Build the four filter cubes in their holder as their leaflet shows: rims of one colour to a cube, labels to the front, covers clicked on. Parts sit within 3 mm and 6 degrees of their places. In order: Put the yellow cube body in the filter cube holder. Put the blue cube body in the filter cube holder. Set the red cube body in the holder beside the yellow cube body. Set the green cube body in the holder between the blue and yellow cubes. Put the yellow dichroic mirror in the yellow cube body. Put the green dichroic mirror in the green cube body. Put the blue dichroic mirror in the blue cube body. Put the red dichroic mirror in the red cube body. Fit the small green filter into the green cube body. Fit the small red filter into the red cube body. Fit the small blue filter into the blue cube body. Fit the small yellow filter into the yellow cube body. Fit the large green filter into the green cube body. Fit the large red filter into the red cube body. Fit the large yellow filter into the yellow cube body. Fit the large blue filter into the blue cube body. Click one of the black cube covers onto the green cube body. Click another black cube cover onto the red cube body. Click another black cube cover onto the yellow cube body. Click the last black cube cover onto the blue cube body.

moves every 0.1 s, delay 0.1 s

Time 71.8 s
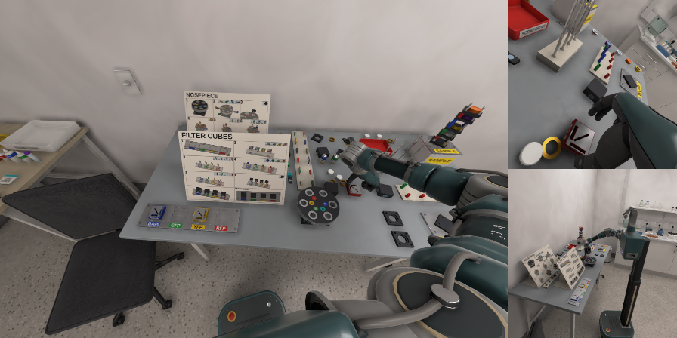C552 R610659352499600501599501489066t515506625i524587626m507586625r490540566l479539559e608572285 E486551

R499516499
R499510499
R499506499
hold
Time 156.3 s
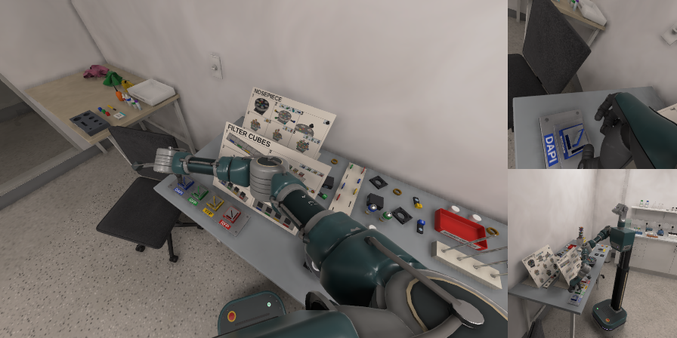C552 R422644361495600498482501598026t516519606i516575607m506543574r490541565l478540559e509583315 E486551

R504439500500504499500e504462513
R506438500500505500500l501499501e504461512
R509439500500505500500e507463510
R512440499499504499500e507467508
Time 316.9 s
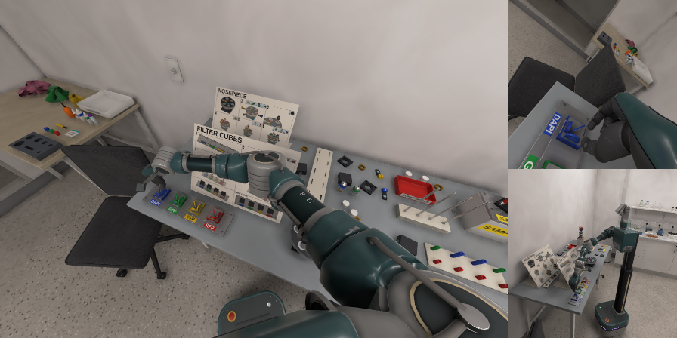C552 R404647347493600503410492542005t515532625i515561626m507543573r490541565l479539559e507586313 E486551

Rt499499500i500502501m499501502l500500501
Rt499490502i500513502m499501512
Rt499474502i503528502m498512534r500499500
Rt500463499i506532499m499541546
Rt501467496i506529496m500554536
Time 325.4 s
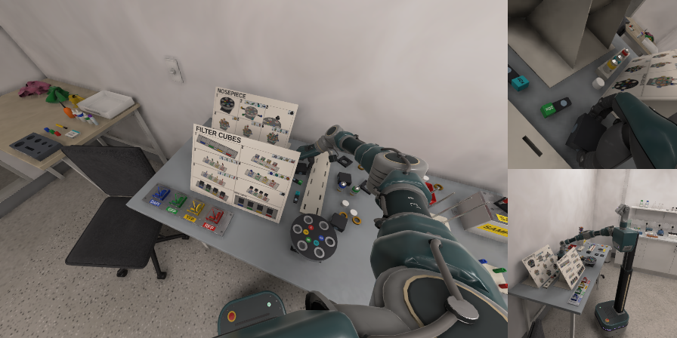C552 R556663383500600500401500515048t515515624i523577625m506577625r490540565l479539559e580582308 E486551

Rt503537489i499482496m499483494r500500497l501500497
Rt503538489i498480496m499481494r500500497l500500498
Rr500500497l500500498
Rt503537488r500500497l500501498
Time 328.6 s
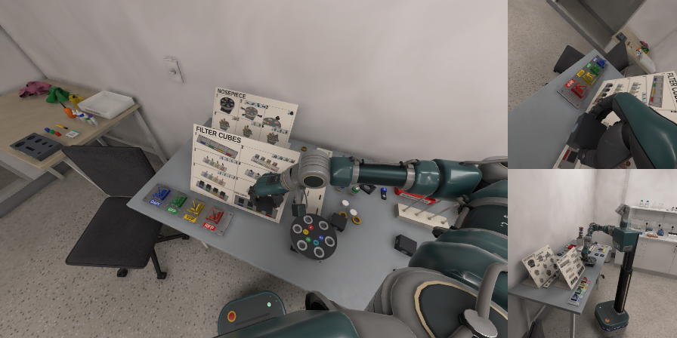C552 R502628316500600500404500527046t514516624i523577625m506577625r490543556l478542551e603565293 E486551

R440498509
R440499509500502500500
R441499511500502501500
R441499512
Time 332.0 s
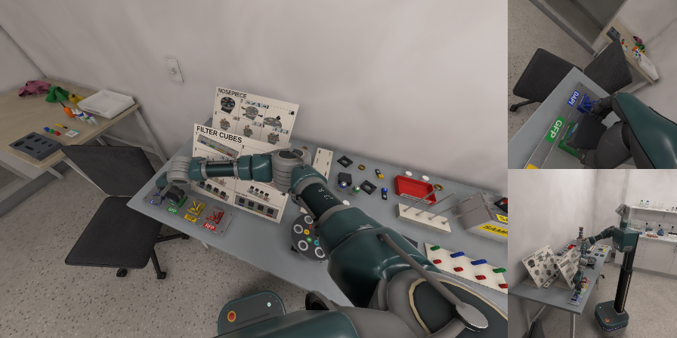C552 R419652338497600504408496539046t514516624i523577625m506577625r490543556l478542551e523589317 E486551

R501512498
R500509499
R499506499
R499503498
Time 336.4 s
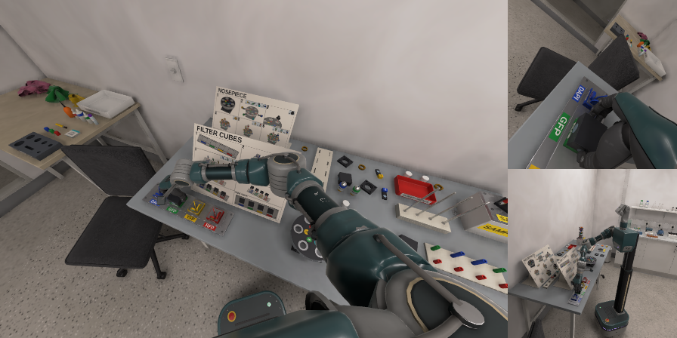C552 R419658339499600499408500539053t514512624i523580625m506580625r490543556l478542551e520590316 E486551

Rr500499503l500499503
Rt501496500i501504500m500504500r500498506l500498505
Rr500499504l500499503
R500492499t500501500
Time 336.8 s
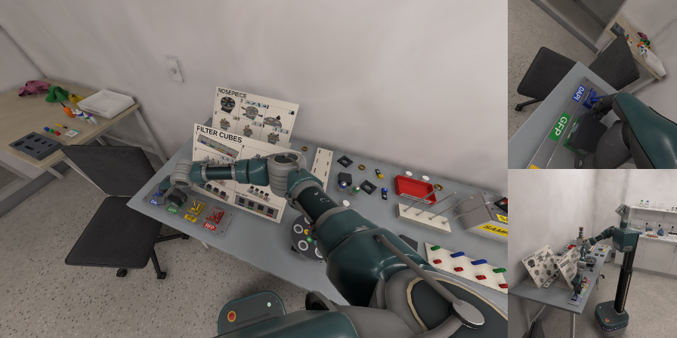C552 R419658339499600499408500539067t515505624i524587626m506587625r490541562l478540556e520590316 E486551

R500480498500500499500r500500502l500500502
R502464498500501499500r500500502
R504453498r500500502
R508446498500501500500r500500502l501500501e513472513
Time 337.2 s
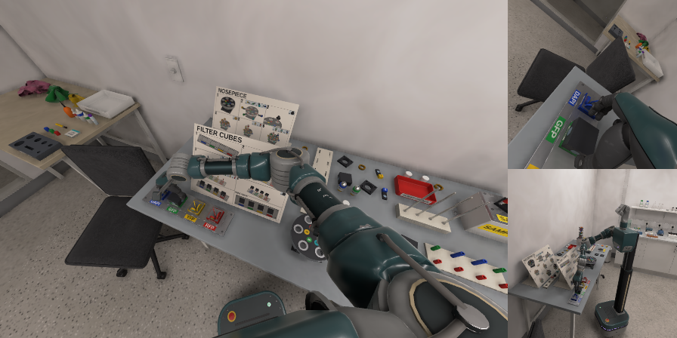C552 R420646338500600499408501540066t515506624i524587626m506587625r490541564l478540558e523584319 E486551

R513444496500501500500l501500501
R524449494r500500502
R534456491500501500500
R545468489500502500500l500499501
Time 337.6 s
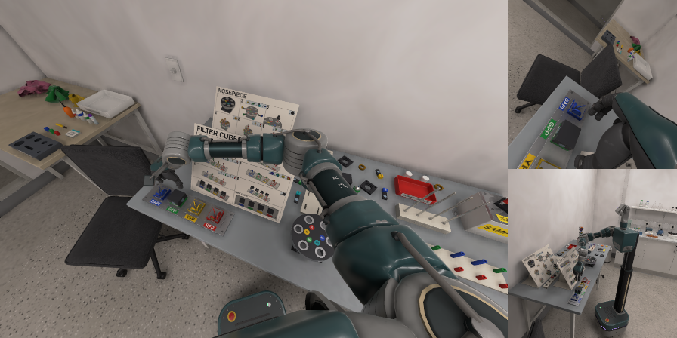C552 R429625336500600499409500541066t515506624i524587626m506587625r490541566l479540559e533574323 E486551

R551480487
R556493486e554494497
R557498486500501499500e555494493
R558500486
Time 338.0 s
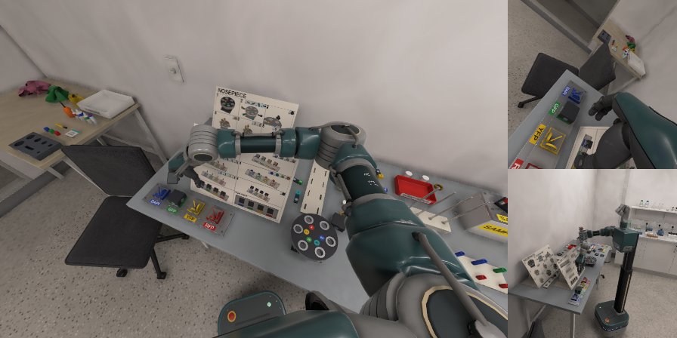C552 R450620331499600500409499542066t515506624i524587626m506587625r490541566l479539560e554571323 E486551

R557501486499501499500
R557502486499501499500
R557501486
R558501486500501499500
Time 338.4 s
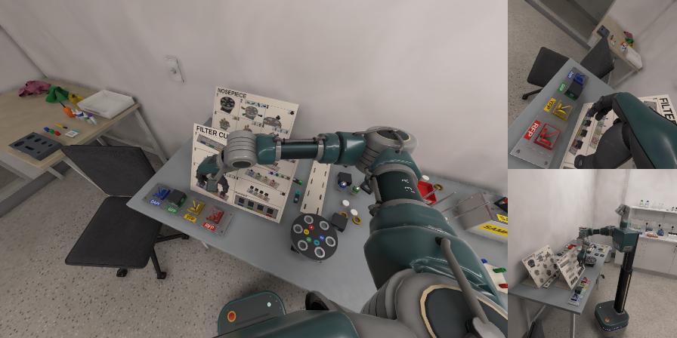C552 R473620326500600499410500544066t515506624i524587626m506587625r490541566l479539560e577570315 E486551

R558500486e556488465
R558501486500501499500
R557500486
R557501486499501500500
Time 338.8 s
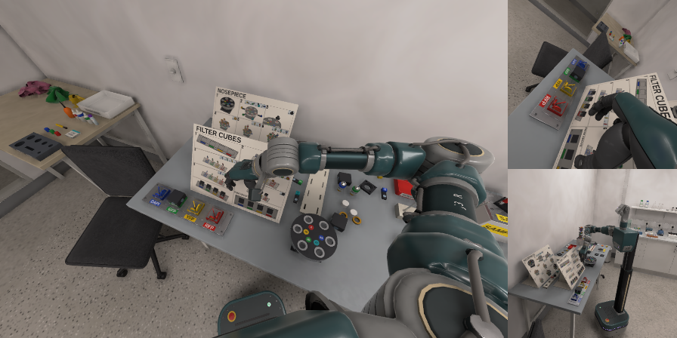C552 R496620321500600500411500545066t515506624i524587626m506587625r490541566l479539560e598566299 E486551

R557500486499501500500
R557500486
R557500486500501499500
R557501486
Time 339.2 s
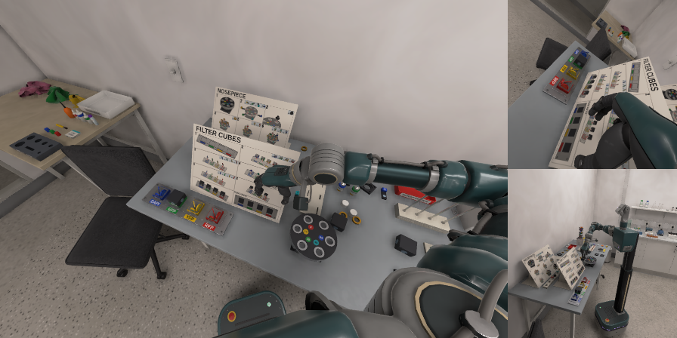C552 R518620316499600500411500546066t515506624i524587626m506587625r490541566l479539560e615559276 E486551

R557500486500502499500
R558500486
R558500486e509480435
R558500487e504483439
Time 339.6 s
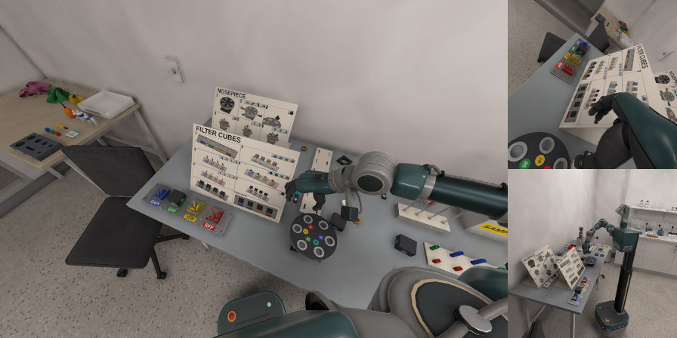C551 R542620311500600500412500548066t515506624i524587626m506587625r490541566l479539560e621549250 E486551

R557499487499501500500e500488443
R557500487
R557500487499501499500
R557499487500501499500
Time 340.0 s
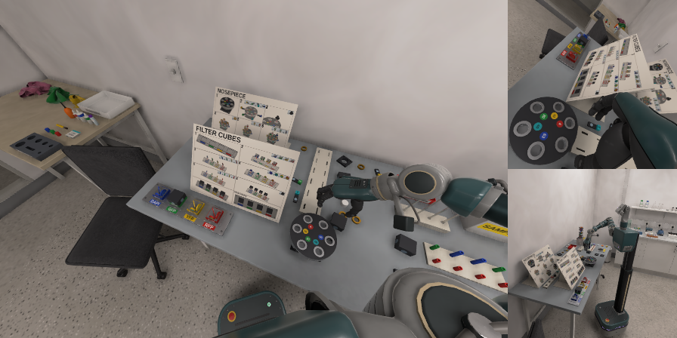C551 R565620306500600499413500550066t515506624i524587626m506587625r490541566l479539560e620545229 E486551

R557499487
R557500488e494506470
R557500489500501499500e494509477
R557500489
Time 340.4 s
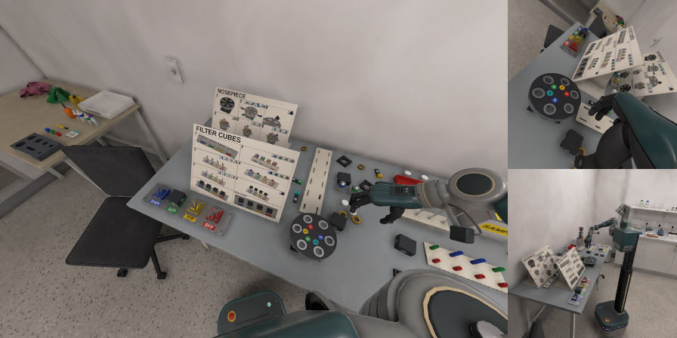C551 R588620302500600500414499551066t515506624i524587626m506587625r490541566l479539560e617546216 E486551

R557500489499501499500
R557499490499501500500
R557500490
R556505490500501500500
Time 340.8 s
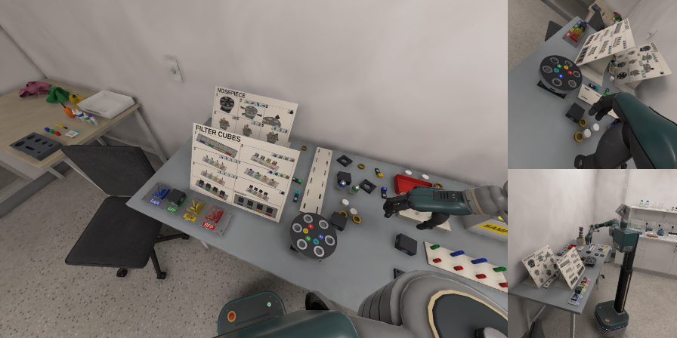C551 R611619298499600500415499552066t515506624i524587626m506587625r490541566l479539560e616548213 E486551

R554512491500501499500
R547524492
R539536494499501499500
R527546496499501499500
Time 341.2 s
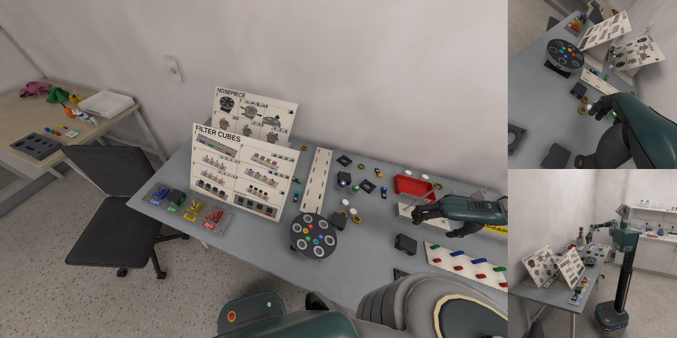C551 R631628294499600500415499553066t515506624i524587626m506587625r490541566l479539560e618552218 E486551

R518550498500501499500
R509545498500501499500
R503536499
R500521499
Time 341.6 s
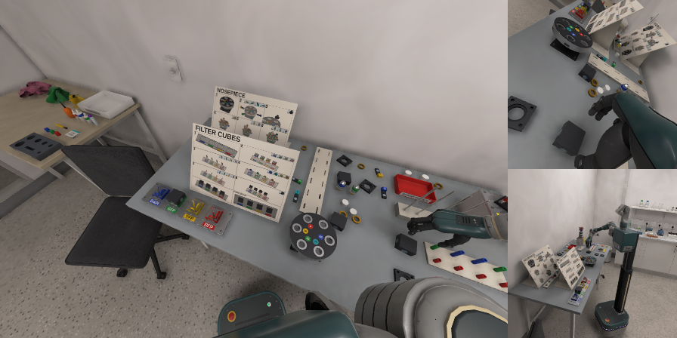C551 R636646293499600500416500555066t515506624i524587626m506587625r490541566l479539560e619559224 E486551

R499509500
hold
hold
R498499500
hold
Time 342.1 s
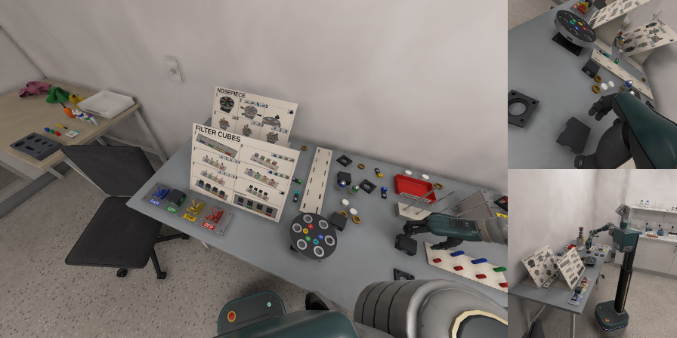C551 R636649293500600500416500555066t515506624i524587626m506587625r490541566l479539560e620560225 E486551

R498499500
R497499501
hold
hold
hold
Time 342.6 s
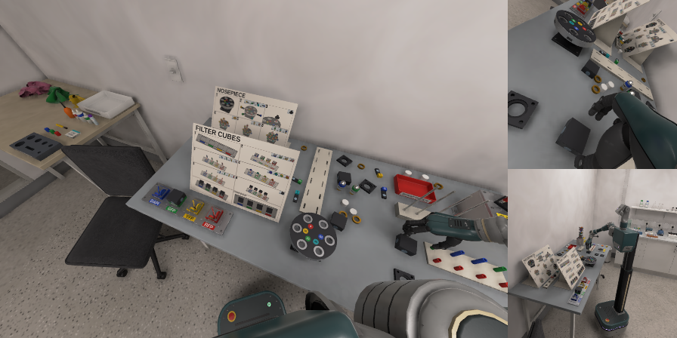C551 R636649294500600500416500555066t515506624i524587626m506587625r490541566l479539560e620560225 E486551

R495508501e501502508
R493517501e501504511
R493524501
R496524501
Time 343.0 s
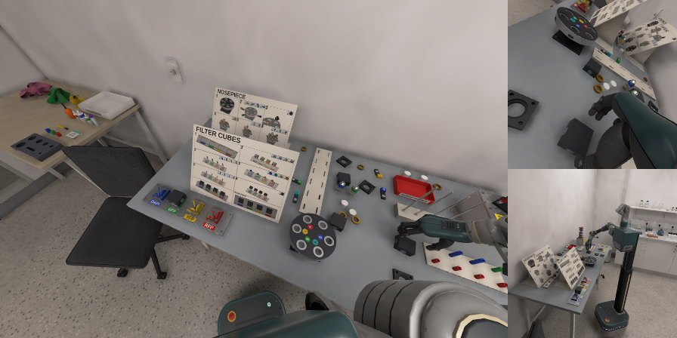C551 R634656294500600500416500555066t515506624i524587626m506587625r490541566l479539560e620563228 E486551

R498520501
R499516500e498516505
R499511499e497514501
R498506499e498512501
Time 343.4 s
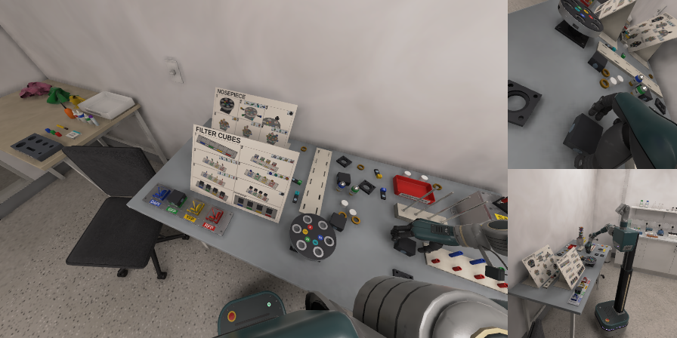C551 R634664294499600500416500555066t515506624i524587626m506587625r490541566l479539560e619568230 E486551

R499502499
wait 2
R498499500
hold
Rt500505500i500496500m500495500
hold
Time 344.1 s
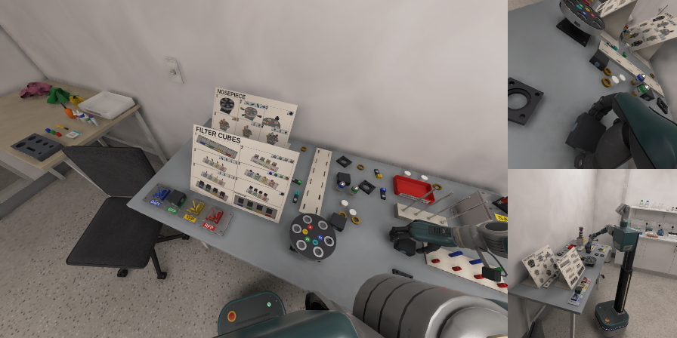C551 R634665294500600500416500555064t515507624i524586626m506586625r490541566l479539560e619569230 E486551

Rt500505500i500496500m500495500
Rt500504500i500495500m500495500
Rt500504500i500495500m500495500
Rt500504500i500495500m500495500
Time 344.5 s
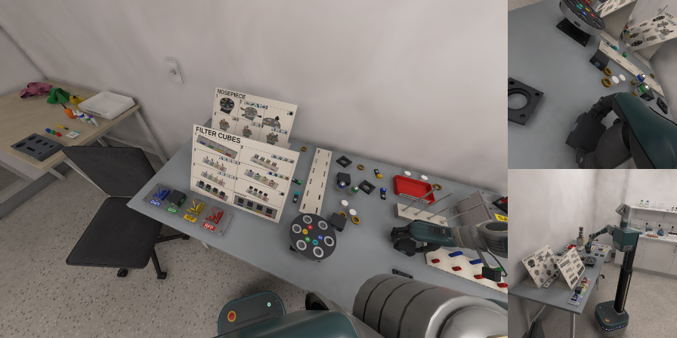C551 R634664294500600500416500555053t515513624i524581626m506580625r490541566l479539560e619569230 E486551

Rt500504500i500495500m500495500
Rt500499500i500499500m500499500
Rt501514498i499494499m500494498r500500498l500501499
Rt502528494i499488498m500488496r500500497l501500497
Rt503538489i498482496m500483494r500500497l501500497
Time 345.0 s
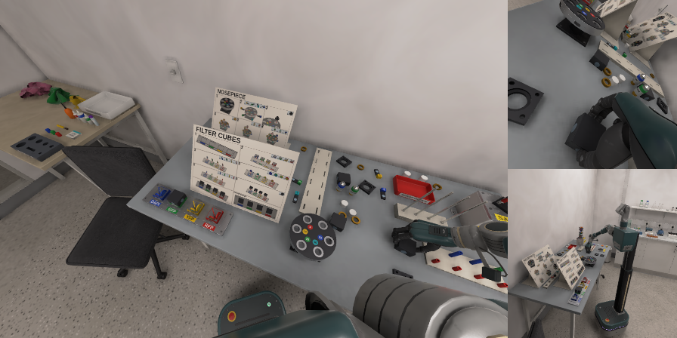C551 R634665294500600500416500555047t516515624i524577625m506577625r490541565l479539559e619569230 E486551

Rr500500497l501501497
Rt503537489i498480496m499481494r500500497l501500497
Rr500500497l500500498
Rr500500497l500500498
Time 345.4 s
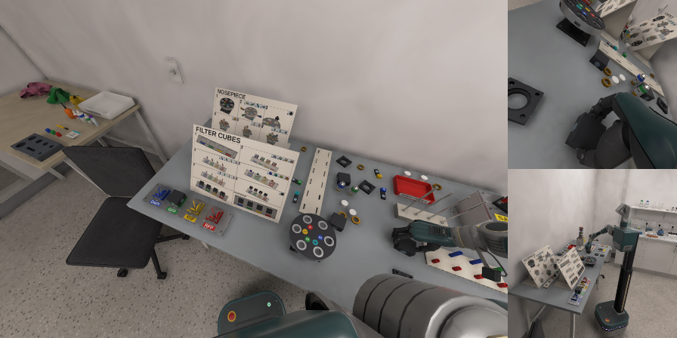C551 R634665294500600500416500555046t516516624i523577625m506577625r490540561l479539555e619569230 E486551

hold
Rr500501497l500501498
R498497500
R498487500
R498474500r499501498l500501499
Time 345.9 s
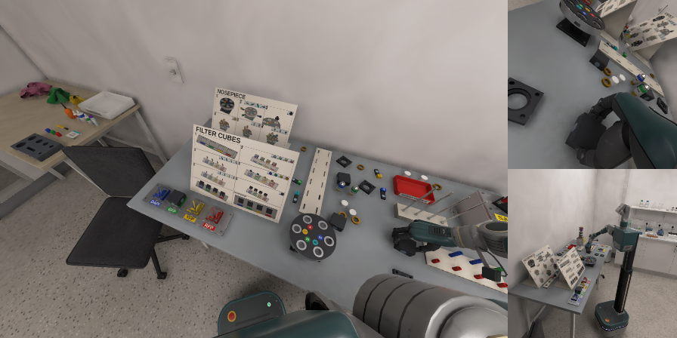C551 R634664294500600500416500555046t516516624i523577625m506577625r490541558l479540552e619568229 E486551

R496459500
R492449500500499500500
R485445502
R478447505500498500500
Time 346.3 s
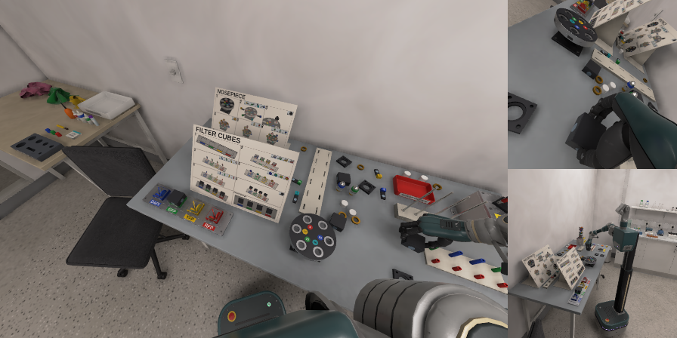C551 R632647294500600500416500554046t516516624i523577625m506577625r490542556l478541552e619560221 E486551

R466455508
R456465510500498501500
R447479512
R443490514500498500500
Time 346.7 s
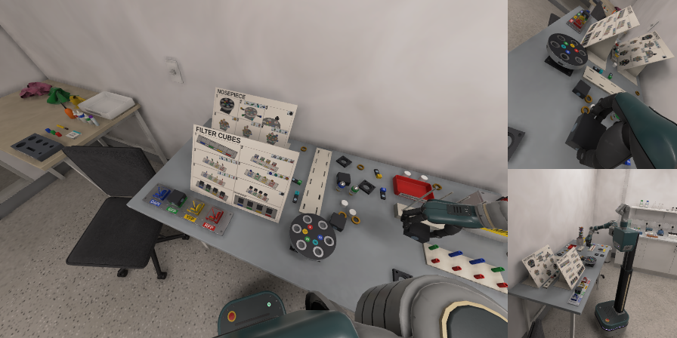C551 R619630297500600500415500552046t516516624i523577625m506576625r490542556l478541552e617554216 E486551

R441497514
R440499514500498500500
R440499513t502538489r500501499l500501499
R440499513501498501500
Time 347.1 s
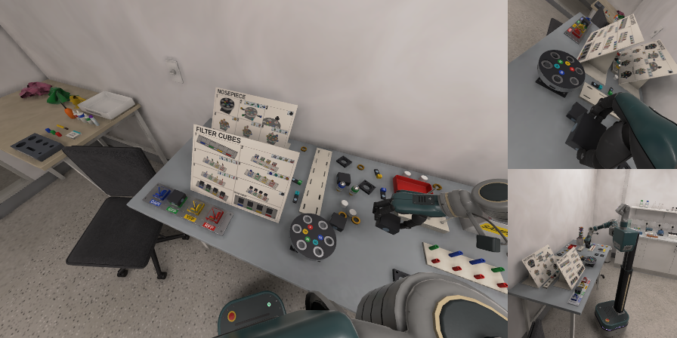C551 R596629303501600500413501550046t516516624i523577625m506577625r490542556l478541551e619551220 E486551

R440499513
R440500513501498500500
R440500512500498500500
R440500512
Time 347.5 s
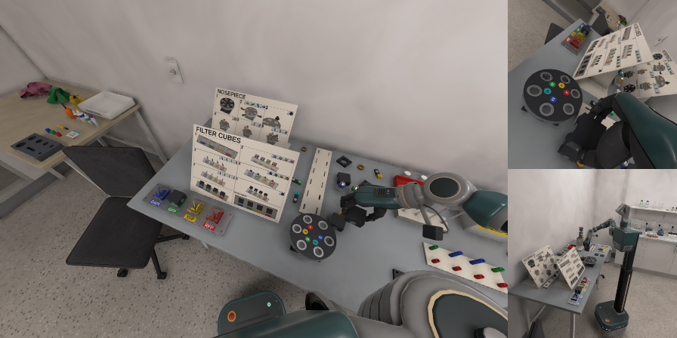C551 R572629308500600500412500548046t515516624i523577625m506577625r490543555l478542551e621549231 E486551

R439499511500499500500
R439499511501499500500
R439499510501498501500
R439499510
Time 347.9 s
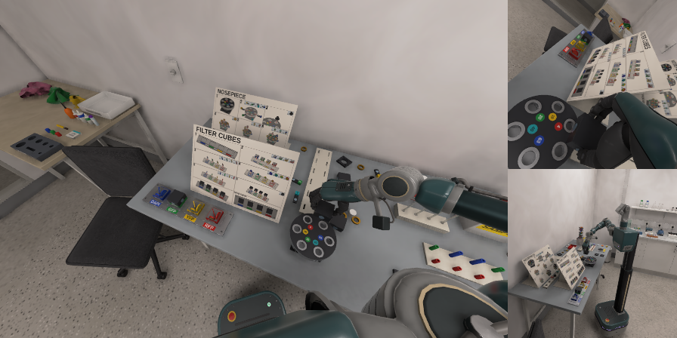C551 R549629312501600500411501546046t515516624i523577625m506577625r490543555l478542551e621551250 E486551

R439499509500499500500
R439499508500499500500
R439499508501499500500
R439499507501499500500e473515560
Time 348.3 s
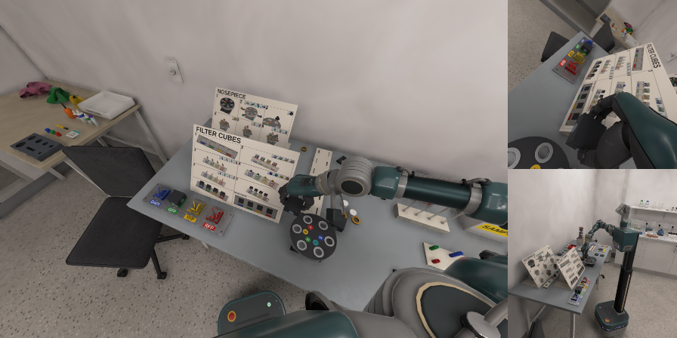C551 R525629316500600500410501544046t515516624i523577625m506577625r490543555l478542551e615558274 E486551

R438499506501498500500e467513560
R439498506
R439499505500499501500
R439499505500499501500
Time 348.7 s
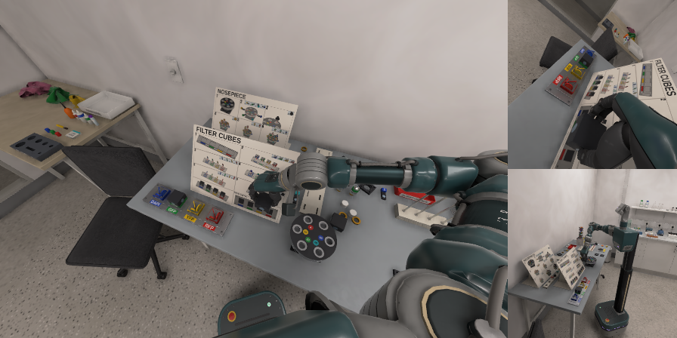C552 R502628319501600500409501542046t514516624i523577625m506577625r490543555l478542551e600564298 E486551

R440499505
R440501504500498500500e447510539
R441506503
R443514503501498500500
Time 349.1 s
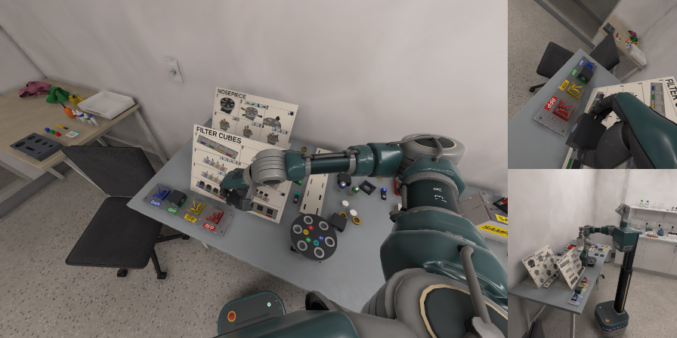C552 R478629321501600500408501540046t514516624i523577625m506577625r490543555l478542551e578569314 E486551

R453527502
R465537501501498501500
R480538499
R492532499
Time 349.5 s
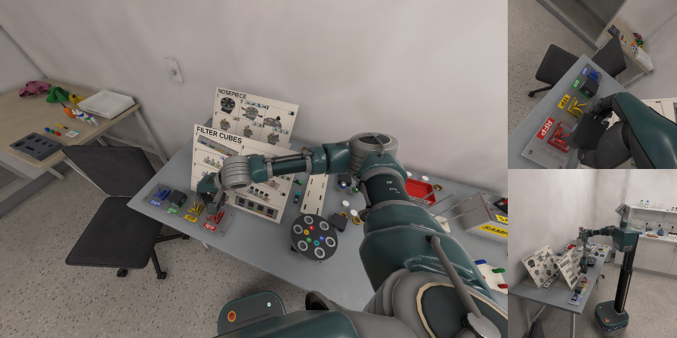C552 R461640322501600500407501538046t514516624i523577625m506577625r490543555l478542551e564579318 E486551

R499519499e497508498
R500508499
hold
Rt504538489m499481495
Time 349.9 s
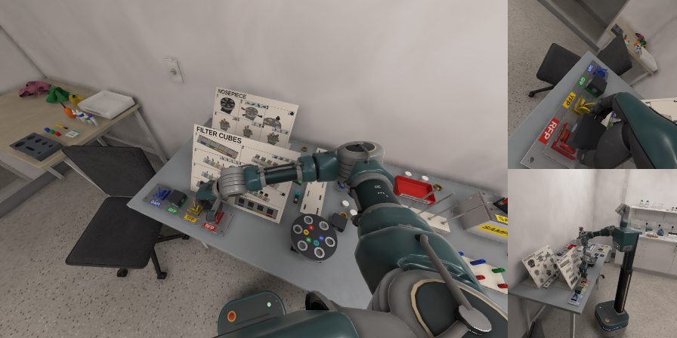C552 R460647323500600500407500537046t514516624i523577625m506577625r490543555l478542551e563581318 E486551

hold
hold
hold
R501500498
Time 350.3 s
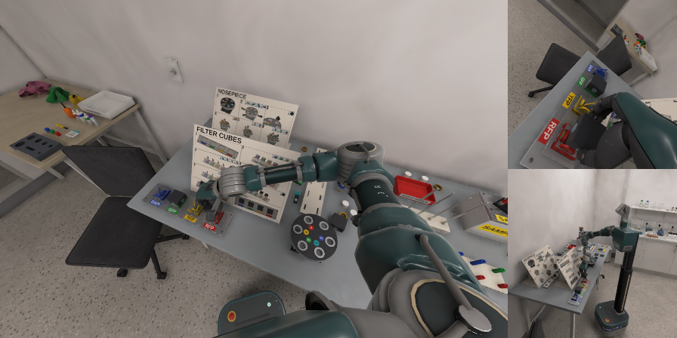C552 R460647323500600500407500537046t515516624i523577625m505576625r490543555l478542551e563581318 E486551

hold
R500499498
R499499498
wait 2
R499502496501499500500
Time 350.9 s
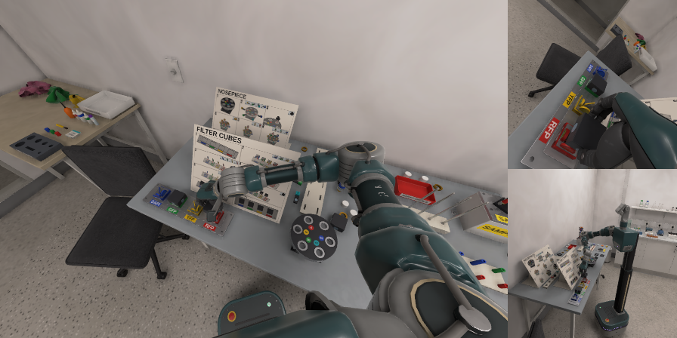C552 R460647322500600500407500538046t515516624i523577625m505576625r490543555l478542551e563581317 E486551

R499505494502499501500
R499509493503499501500
R500512494503499501500
R500514495503499501500
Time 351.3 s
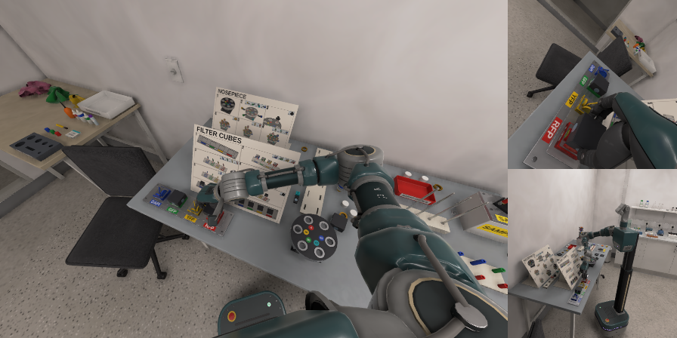C552 R460650321499600504407498536046t515516624i523577625m505576625r490543555l478542551e563584316 E486551

R500515496504500501500
R500514497503500501500
R500512498
R500509499
